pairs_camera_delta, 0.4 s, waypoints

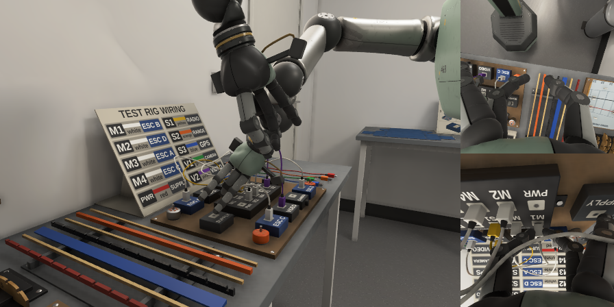R -4 96 758, -45 76 46, -48 22 -85, 9, tips 0 -11 144, 23 95 135, 0 15 146, -23 94 137. L 62 -16 460, 35 93 12, -42 27 -87, 23, tips 0 21 145, 23 -103 129, 0 -20 146, -23 -102 129. Base. Camera 317, 0 -98 -21

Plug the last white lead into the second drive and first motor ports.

R: position x=-1 y=+12 z=+4 rotation rx=+0.0 ry=+0.1 rz=-0.4 grip=-9 thumb thumb_x=+0 thumb_y=+27 thumb_z=-16 index index_x=+0 index_y=-8 index_z=+5 middle middle_x=+0 middle_y=-41 middle_z=-26 ring ring_x=+0 ring_y=-12 ring_z=+7 | L: position x=-1 y=+0 z=+0 rotation rx=+0.0 ry=+0.0 rz=-0.1 grip=+1 thumb thumb_x=+0 thumb_y=+0 thumb_z=+0 index index_x=+0 index_y=+0 index_z=+0 middle middle_x=+0 middle_y=+0 middle_z=+0 ring ring_x=+0 ring_y=+0 ring_z=+0 | base forward=+0 left=+0 turn_left=+0.0
